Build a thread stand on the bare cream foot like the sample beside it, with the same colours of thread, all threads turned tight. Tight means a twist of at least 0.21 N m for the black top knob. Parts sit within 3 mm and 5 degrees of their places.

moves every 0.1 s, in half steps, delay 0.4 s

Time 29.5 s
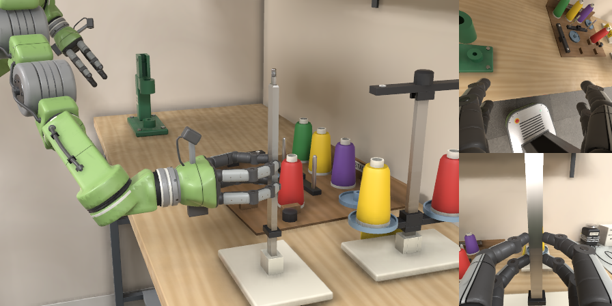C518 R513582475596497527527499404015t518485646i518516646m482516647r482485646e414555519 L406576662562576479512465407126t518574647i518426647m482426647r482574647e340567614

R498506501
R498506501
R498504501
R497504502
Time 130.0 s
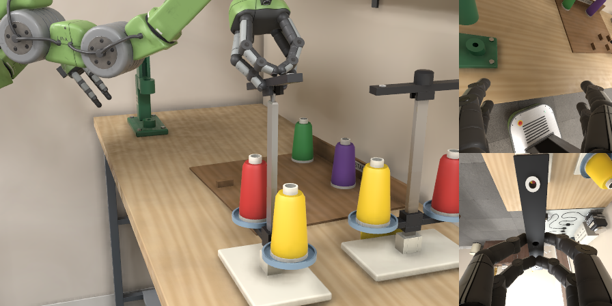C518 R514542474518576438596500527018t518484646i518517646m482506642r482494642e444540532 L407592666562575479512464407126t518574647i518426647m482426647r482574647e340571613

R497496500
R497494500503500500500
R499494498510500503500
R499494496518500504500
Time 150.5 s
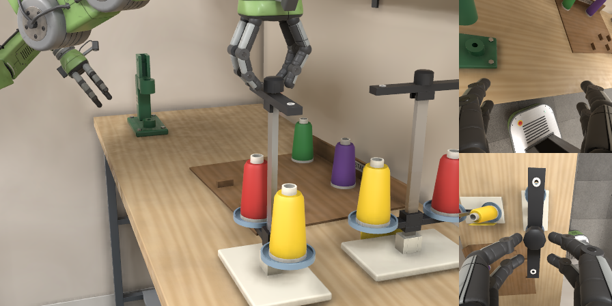C518 R513544480500600500405500469037t518474647i518526647m482525646r482474647e451509516 L408592666562576479512465407126t518574647i518426647m482426647r482574647e340571613

Rt500501499i500499499m500496500r500505500
Rm500495500
Rt500505499i500493498m500496499r500504499
Rt500511497i500485496m500490496r500510496
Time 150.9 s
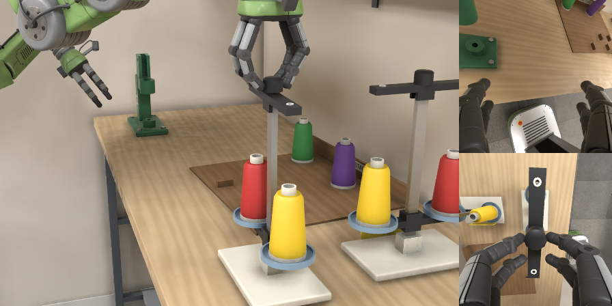C518 R513544480500600500405500469029t518478647i518523647m482522646r482479647e451509516 L408592666562576479512465407126t518574647i518426647m482426647r482574647e340571613

Rt500516495i500478493m500484493r500516493
Rt500516494i500477491m500484493r500516493
R497496502500506500500t501517494
R501496502500538500500m500494498r500506498
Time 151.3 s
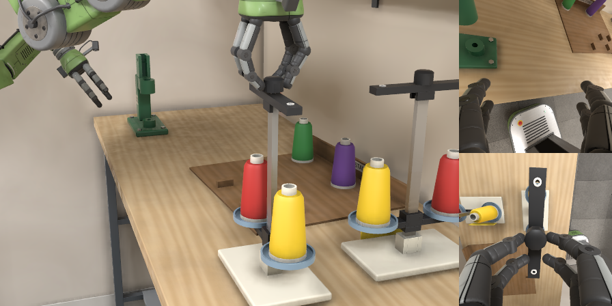C518 R513544480500600500405500469028t518479647i518522647m482518646r482483646e451509516 L408592666562576479512465407126t518574647i518426647m482426647r482574647e340571613

R508496501500572500500i500477491
R513496501500596500500t500516494
R513496498500608500500e510486497
R511496495499614498500e513496493
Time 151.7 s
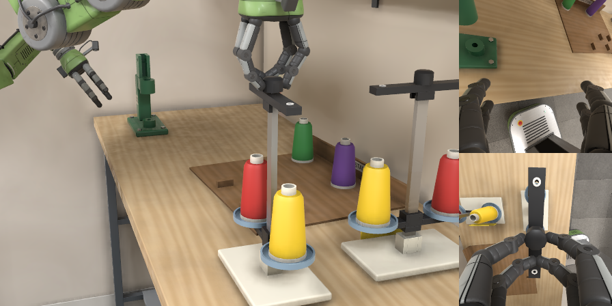C518 R513544480500600500403500474025t518480647i518521647m482507642r482494642e451509516 L408592666562576479512465407126t518574647i518426647m482426647r482574647e340571613

R510496490499614498500e511498492
R508496487500614500500i500478492m500495498r500505498e513494491
R505496486500614500500e512496489
R502498486500614500500e507496490
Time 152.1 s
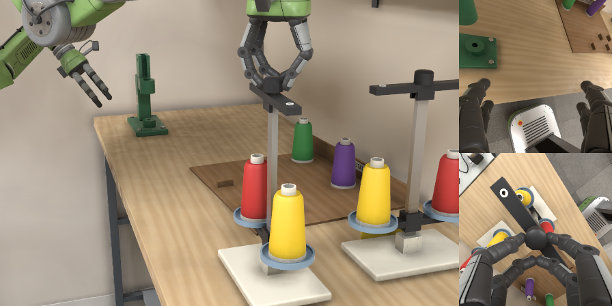C518 R517544479500600501410499544025t518480647i518521647m482507642r482494642e452505515 L408592666562576479512465407126t518574647i518426647m482426647r482574647e340571613

R498498484500614500500e506496491
R494496485500614500500e503498490
R491496484500614500500t500515495i501479492m500496498r500504498e500500493
R488496487500614500500e497502492
